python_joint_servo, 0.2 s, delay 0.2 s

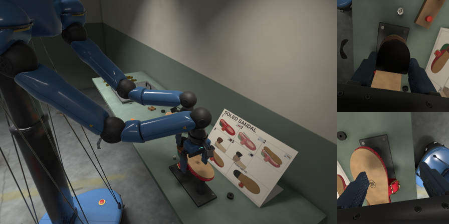R joints 0 41 67 0 -109 -120, 659 -216 1044, 0 0 -100, -87 -50 0, 94. L joints -24 46 55 0 -101 -36, 631 -33 1021, 0 0 -100, 87 49 0, 58. Torso joints 786. Base. Camera 540 -822 1641, 1 86 -51, 100 1 4
right.servo_j([0.000, 0.719, 1.177, 0.000, -1.900, -2.094])
right.gripper.move(0.094)
left.servo_j([-0.424, 0.796, 0.961, -0.002, -1.756, -0.630])
left.gripper.move(0.058)
torso.move(0.786)
base.move(0.000, 0.000, 0.000)

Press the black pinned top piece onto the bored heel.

right.servo_j([0.000, 0.720, 1.175, 0.000, -1.899, -2.094])
left.servo_j([-0.424, 0.798, 0.944, -0.002, -1.740, -0.629])
left.gripper.move(0.045)
